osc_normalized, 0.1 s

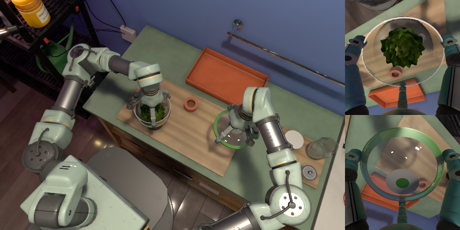R 544 -180 220, 0 0 -100, -26 97 0, 142, tips 0 -85 145, 73 42 145, -73 41 146. L 429 131 179, 0 0 -100, -25 97 0, 142, tips 0 83 146, 69 -39 147, -69 -40 147. Base. Camera 148 -160 1070, 31 21 -92, 62 -79 3

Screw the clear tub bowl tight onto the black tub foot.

[0.000, 0.000, 0.000, 0.000, 0.000, 0.000, -0.95, 0.000, 0.000, 0.000, 0.000, 0.000, 0.000, 0.000, 0.000, 0.000, -0.002, 0.001, -0.003, 0.001, 0.001, -0.109, -0.83, 0.000, 0.000, 0.000, 0.000, 0.000, 0.000, 0.000, 0.000, 0.000, 0.000, 0.000, 0.000]
